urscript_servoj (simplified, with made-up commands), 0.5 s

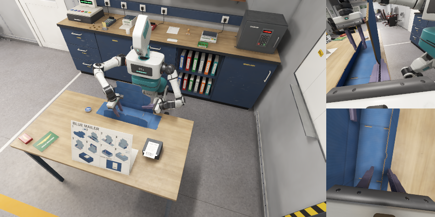R joints 105 14 -99 63 -66 88 -41, 544 -47 853, -7 15 -99, 100 -1 -7, 51. L joints 27 29 -1 106 -79 97 -49, 427 121 863, -1 -92 -39, -100 1 1, 3. Torso joints 194. Base. Camera 1334 532 1952, -64 -17 -75, -29 96 3
right: servoj([1.8301, 0.2439, -1.7265, 1.1022, -1.1569, 1.5349, -0.7132])
right: rq_move(153)
left: servoj([0.4723, 0.5135, -0.0185, 1.8486, -1.3797, 1.6938, -0.8531])
left: rq_move(250)
set_torso([0.194])
set_base([0.000, 0.000, 0.0000])

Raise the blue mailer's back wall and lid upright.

right: servoj([1.7377, 0.6138, -1.6192, 1.3948, -1.0127, 1.4942, -0.7489])
right: rq_move(254)
left: servoj([0.4764, 0.5144, -0.0258, 1.8499, -1.3895, 1.6905, -0.8389])
left: rq_move(254)
set_base([0.000, 0.000, -0.0002])
